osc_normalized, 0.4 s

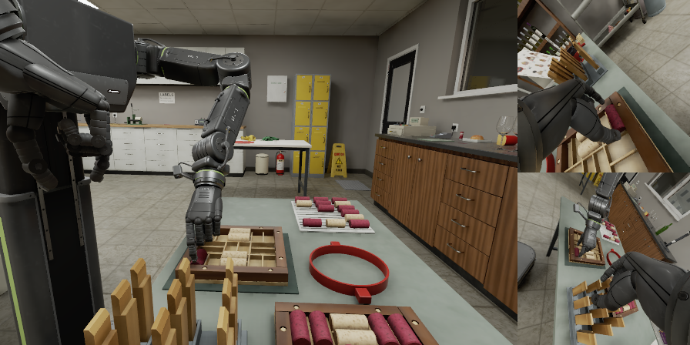R 452 -301 242, 0 1 -100, 34 94 0, 15, tips 12 20 104, 13 60 105, 5 36 62, -9 34 55, -18 32 50. L 443 -73 51, -1 0 -100, -32 95 0, 37, tips 13 -5 105, 12 -72 106, 6 -37 58, -9 -34 51, -18 -34 46. Base. Camera 709 -477 301, -33 92 -21, 94 34 2

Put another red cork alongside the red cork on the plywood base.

[0.000, 0.000, 0.000, 0.000, 0.000, 0.000, 0.62, 0.000, 0.000, 0.000, 0.000, 0.000, 0.000, 0.000, 0.000, 0.000, 0.000, 0.000, 0.000, 0.000, 0.000, 0.000, 0.077, 0.318, 0.178, 0.002, -0.001, 0.264, 0.10, 0.000, 0.000, 0.000, 0.000, 0.000, 0.000, 0.000, 0.000, 0.012, 0.001, 0.000, 0.009, 0.005, 0.011, 0.008, 0.000, 0.000, 0.000]
